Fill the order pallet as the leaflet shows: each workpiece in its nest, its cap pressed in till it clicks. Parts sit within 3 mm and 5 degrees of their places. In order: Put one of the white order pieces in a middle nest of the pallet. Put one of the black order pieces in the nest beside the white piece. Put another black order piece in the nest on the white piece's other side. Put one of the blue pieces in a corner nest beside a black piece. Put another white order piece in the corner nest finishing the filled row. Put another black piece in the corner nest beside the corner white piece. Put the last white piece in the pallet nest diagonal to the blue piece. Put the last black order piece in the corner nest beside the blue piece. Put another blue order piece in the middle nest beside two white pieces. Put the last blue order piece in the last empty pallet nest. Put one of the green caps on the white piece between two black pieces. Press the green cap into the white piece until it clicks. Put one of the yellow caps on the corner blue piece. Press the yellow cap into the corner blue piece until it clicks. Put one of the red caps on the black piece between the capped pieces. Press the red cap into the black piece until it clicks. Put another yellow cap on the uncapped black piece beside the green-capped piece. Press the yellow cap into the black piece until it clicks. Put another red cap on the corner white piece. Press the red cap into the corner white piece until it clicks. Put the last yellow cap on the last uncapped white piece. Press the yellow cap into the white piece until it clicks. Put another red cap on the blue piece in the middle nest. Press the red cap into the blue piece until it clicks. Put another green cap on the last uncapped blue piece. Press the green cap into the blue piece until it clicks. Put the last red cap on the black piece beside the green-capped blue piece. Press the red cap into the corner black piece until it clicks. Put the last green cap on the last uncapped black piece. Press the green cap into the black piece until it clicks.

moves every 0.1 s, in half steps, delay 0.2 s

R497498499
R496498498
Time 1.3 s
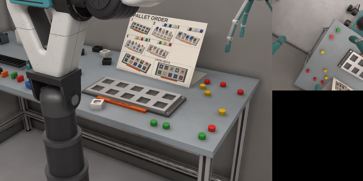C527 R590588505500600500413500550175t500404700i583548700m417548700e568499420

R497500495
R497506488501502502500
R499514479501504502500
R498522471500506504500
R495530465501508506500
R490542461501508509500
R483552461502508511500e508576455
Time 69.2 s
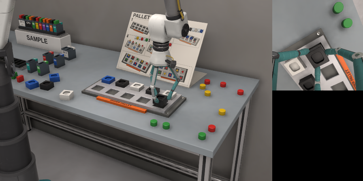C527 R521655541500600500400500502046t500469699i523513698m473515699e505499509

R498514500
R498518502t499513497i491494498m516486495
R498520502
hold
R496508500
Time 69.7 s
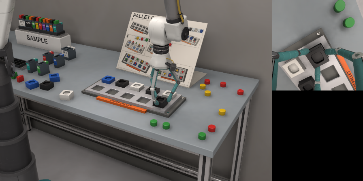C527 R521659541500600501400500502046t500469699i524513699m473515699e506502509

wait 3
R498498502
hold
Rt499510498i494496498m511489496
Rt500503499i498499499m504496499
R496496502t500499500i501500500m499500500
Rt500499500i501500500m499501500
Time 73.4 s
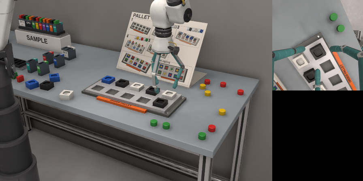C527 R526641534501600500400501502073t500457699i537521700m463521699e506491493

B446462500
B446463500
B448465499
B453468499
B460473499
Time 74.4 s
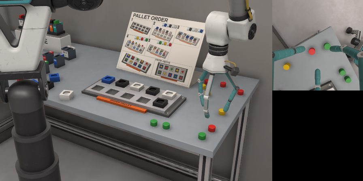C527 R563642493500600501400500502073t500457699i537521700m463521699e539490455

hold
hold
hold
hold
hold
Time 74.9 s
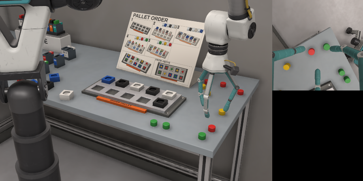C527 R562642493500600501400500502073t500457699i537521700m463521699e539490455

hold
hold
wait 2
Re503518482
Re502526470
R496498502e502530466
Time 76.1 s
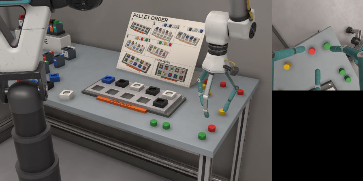C527 R560642496500600501400500503073t500457699i537521700m463521699e540492454

R391508596500506500500
R387510598500506500500e523504628
R384510600500506500500
R384510600500506502500
R385508598500506502500
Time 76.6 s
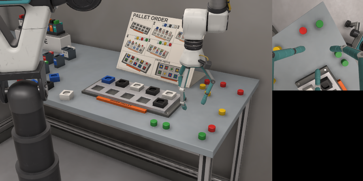C527 R541644513501600500400501506073t500457699i537521700m463521699e544488480

R385508598500506502500
R383508596500506500500
R379508591502506500500
R377508585502506500500
R374508579502506500500
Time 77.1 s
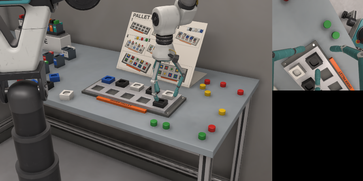C527 R518646533500600500401500510073t500457699i537521700m463521699e550501495

R370508573500506500500
R367508566500506498500
R365506560500506498500
R362506554502506498500
R358506548502506500500e447722562
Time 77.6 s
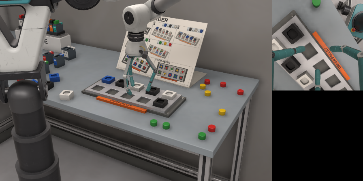C527 R493648549500600500401500514073t500457699i537521700m463521699e556540503

R355506541500506500500e424700579
R353506537500506500500
R353508535500506498500e395644597
R353508533e387618598
R353506533500504498500e381598594
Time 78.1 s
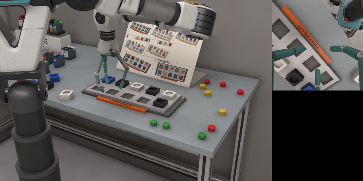C527 R465650558499600500402499518073t500457699i537521700m463521699e540581519

R353506533500504500500e375584587
R355508534502506500500
R359512532502506500500
R382518525502506500500
R412522518
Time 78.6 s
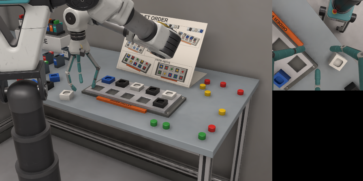C527 R436652566500600499402500522073t500457699i537521700m463521699e514600537

R449518510
R476510502
hold
hold
R498498498500502500500
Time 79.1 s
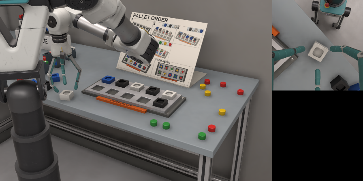C527 R422655569500600500403500524073t500457699i537521700m463521699e503604542

R498498498
hold
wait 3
R500498496
hold
hold
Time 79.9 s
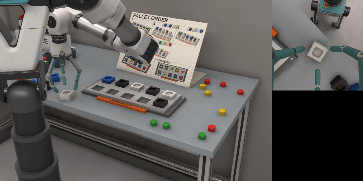C527 R422655569500600500403500525073t500457699i537521700m463521699e503604541

R498498496
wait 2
R498526496t500505501i495498500m504498501
R500548496t500510501i491495500m509495501
R500550494t500512500i489494500m510494500
Rt500511500i490494500m510494500
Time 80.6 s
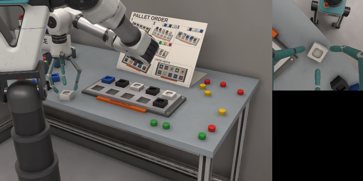C527 R422657569500600500403500525068t500460700i535520700m465520700e504605540

Rt500506499i494496499m506496499
Rt500507498i489494497m511494497
Rt500511496i483491494m518491494
Ri483492495
Ri483492495
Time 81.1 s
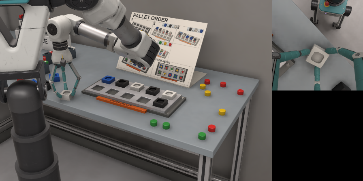C527 R422663568500600500403500525046t500473699i527514699m473514699e504606539

R498494498
R500480498
R508460501m518493496
R538446501500506500500
R576442504500514500500
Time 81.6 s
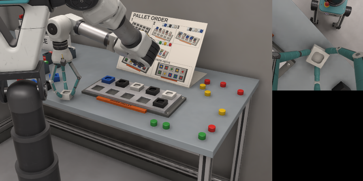C527 R422661568500600500403500525045t500473698i526514699m473514699e504606539

R610454502500518500500
R630470503500520500500
R638484504500520500500t500508498i482493495m518492495
R642492504500520500500
R642498504500520498500
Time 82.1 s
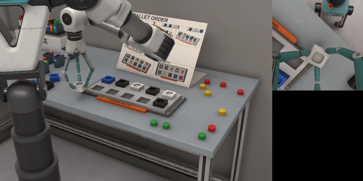C527 R443653569499600500406499535045t500474698i527514699m473514699e522596532

R636502504500522498500
R614510504500522498500
R586516504500520498500
R550514502500514498500
hold
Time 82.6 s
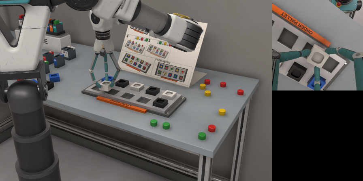C527 R467654570500600500412500547045t500474698i526514699m473514699e538584520

hold
Ri482494495m519493495
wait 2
R498500498504500502500
R498504496504500504500
R498510496504500504500
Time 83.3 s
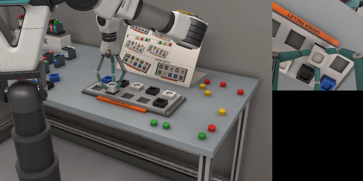C527 R472655571500600500414501552045t500474698i526515699m473514699e541581516

R498514496
R498518498502500502500
R498520498i481493495m520494495
R498514498
hold
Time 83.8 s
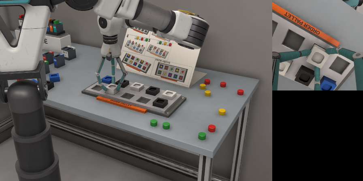C527 R471658571498600501414498551045t500474698i526515699m473514699e542580515

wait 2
Rt500505499i486495496m515495496
R498496498t500502500i495498499m505498499
Rt500499500i501500500m499500500
Rt500499500i501500500m499501500
R498494498t500498500i501501500m499501500
R498488498t500498500i501501500m499501500
R496474500t500493500i504503500m496503500
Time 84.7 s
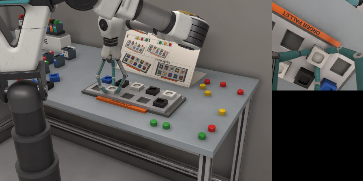C527 R471659571498600502414497552050t500472698i529515699m471516699e542581514

R488460501500498500500t500487501i509506500m491506500
R459450511500492500500t500488501m493505500e484506533
R424448521500484500500
R392460530500476498500
R373474535500474498500
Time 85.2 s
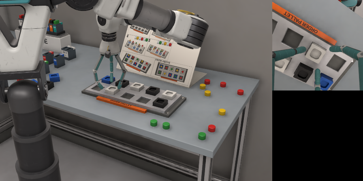C527 R467652572497600502413497549073t500458699i537521699m463522699e540582519

R365486538498472498500
R363492538500472498500t500499500
R363494538500472498500
R363496538500472498500
R363496538500474500500
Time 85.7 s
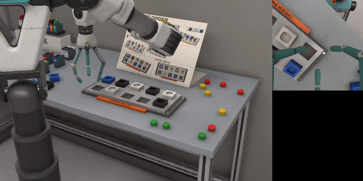C527 R444650579498600501406498533073t500457699i538521699m463522699e523593534

R363498538500474500500
R363498538500474500500
R363500538502472498500
R365506538502472498500
R371514537502472500500
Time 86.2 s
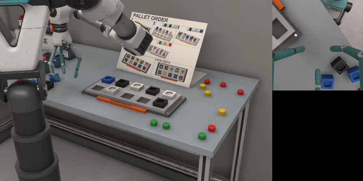C527 R414650588499600499401499513074t500456699i538521699m463522699e493599553

R398526527500472500500
R431534517500474500500
R465528507502482500500
hold
R496504500
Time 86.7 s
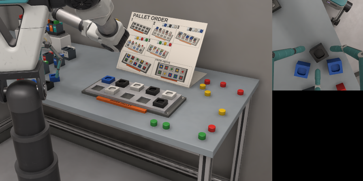C527 R395654593500600499400500496074t500456699i538522699m463522699e476598559

hold
hold
R498526498t500503500i498499500m502498500
R498550496t500508500i493496500m507496500
R498550496t500512500i490494500m510494500
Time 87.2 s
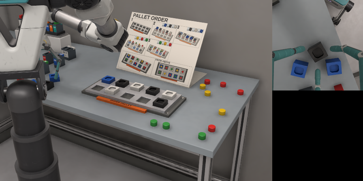C527 R394656594500600500400500493073t500457699i537521699m463522699e475598559

R498530496t500512500i490494500m510494500
Rt500501500i498499500m502499500
Rt500505499i493496499m507495499
Rt500510497i488493496m514491496
Rt500514497i484491496m517489495
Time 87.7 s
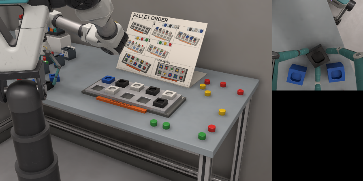C527 R394663594500600500400500493052t500467699i528516699m472517700e475600557

Ri487493496
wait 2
R498494498m515488495
R500478498
R506460496
R537446491500502500500
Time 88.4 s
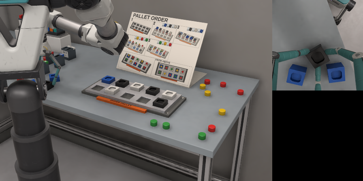C527 R394662594500600500400500493046t500470699i524514698m474516699e475600557

R574442481
R610454474500504500500
R629468469498504500500
R637484468498506500500
R639492466498506498500
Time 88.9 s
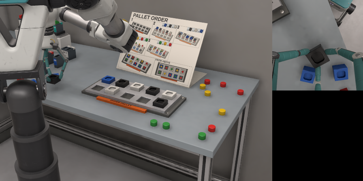C527 R409653591499600501400499495046t500470699i524514698m474516699e490598555

R641496468
R641498468500504498500
R639500468500506500500i488494497m515487495
R635502468
R612510472498506498500
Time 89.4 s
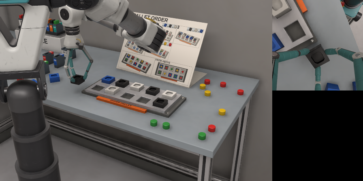C527 R438652585499600500400499499046t500470699i524514698m474516699e516593543

R584516478498504498500
R547514487
hold
hold
hold
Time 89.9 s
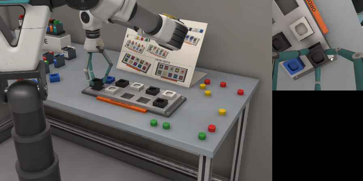C527 R454655581500600500400500501046t500469699i523514698m473516699e529588533

hold
R498500498502502500500
R500504498504502500500
R500510498
R500514498
R498520498
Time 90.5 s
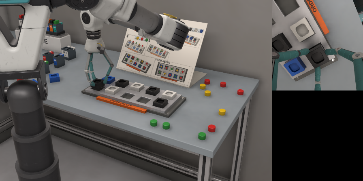C527 R455656581500600501400500502046t500469699i523514698m473516699e529588532

R498520498i489493497m515486495
R498516496
R498506498
hold
hold
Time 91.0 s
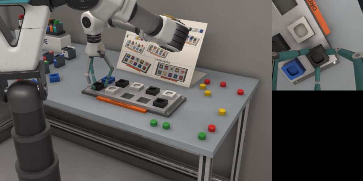C527 R455660581500600501400500502046t500469699i523513698m473515699e529589531

Rt500509498i492495498m511490497
R498496498t500503499i497498499m504497499
Rt500499500i501500500m499500500
Rt500499500i501501500m499501500
R498494498t500499500i502501500m499501500
R496488498t500498500i502501500m498501500
R492474501t500494500i506504500m495502500
R481460509500498500500t500490500i511506500m492504500
R450458526500484500500i510506501m493504500
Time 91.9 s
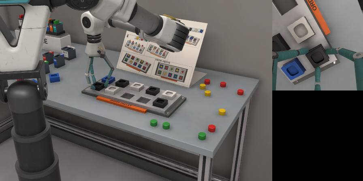C527 R455659581500600501400500502053t500466699i526515698m470517699e529588531

R416466546500470500500
R389480562500456500500t500499501
R376488571500452498500
R370494573500450498500
R370496573500450498500
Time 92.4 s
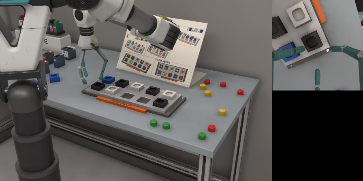C527 R442653589499600501401499486073t500456699i537521699m462521699e515591544

R370496573500450500500
R370496575500450500500
R372498575502450500500
R376502571502450500500
R395510559502450500500
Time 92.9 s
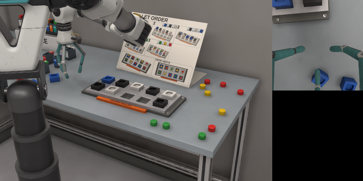C527 R418653602500600499410500456073t500456700i537521699m462521699e495591558

R421518542502452500500
R454516523502464500500
R479508511
R494502502
hold
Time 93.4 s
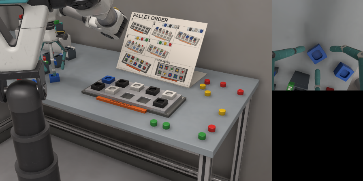C527 R398655614501600499431500428073t500456700i537521699m462521699e474587567

hold
hold
R498526498t500506500i495497500m505498500
R498548498t500511500i490494500m510495500
R498550496t500512499i490494500m510494500
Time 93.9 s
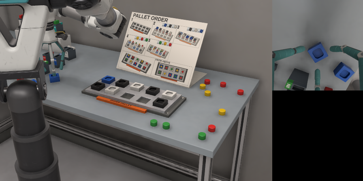C527 R398656615500600500432500426071t500458700i536521699m463521699e474587567

R500528498500498500500t500511500i491495500m510494500
R498508498t500505499i495497499m504497499
Rt500508498i491495497m510494497
R498502498500500500500t500513496i485491495m516489495
Rt500514497
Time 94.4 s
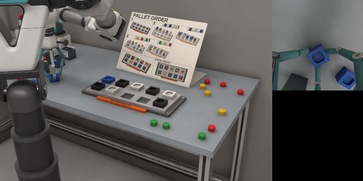C527 R398662615500600500433500426048t500469699i525515699m473517699e473589566

R498500498t500513497m516489496
R498496498
R498480498m515488495
R502458496i487493496
R519428485500492500500
R542408471500484500500
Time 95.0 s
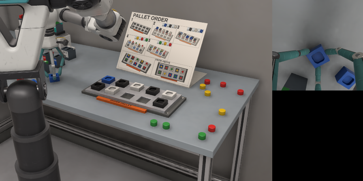C527 R398661614500600500433500426046t500470699i524514698m473517699e474589566

R576416453500478500500
R601438437500476500500
R618466426498474500500
R626482421498474500500m515487495
R628492419498474500500
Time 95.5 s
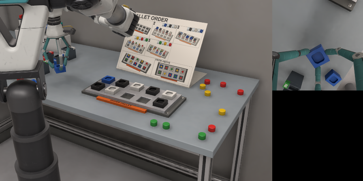C527 R413647606499600501443500418046t500470699i524514698m473517699e492585564

R628496419498474498500
R626496419498474498500
R626496419498474498500
R626496419498476500500
R628498419498476500500
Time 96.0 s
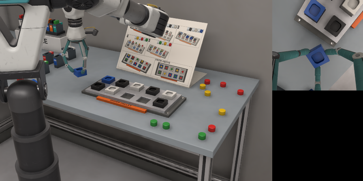C527 R439646590500600501459500409046t500470699i523514698m473516699e518581550

R628498419498474500500
R628498421500474498500
R626498421500474498500
R626502421500474498500
R624512421498474500500
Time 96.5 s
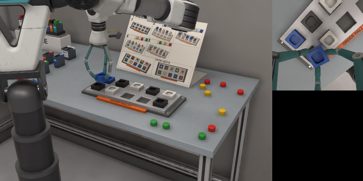C527 R466646574500600501476501403046t500470699i523514698m473516699e542568529

R618526426498474500500i488493497m515486495
R588540442498476500500
R555548464498476500500
R523538482
R509522493
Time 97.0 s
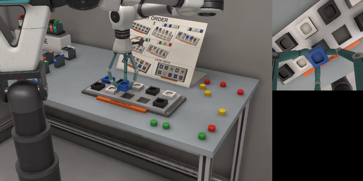C527 R487652561500600500494500400046t500470699i523514698m473516699e553551510

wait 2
Ri490493497m515487495
hold
R498500498502498500500
R496502500504498502500
R496506500504496502500
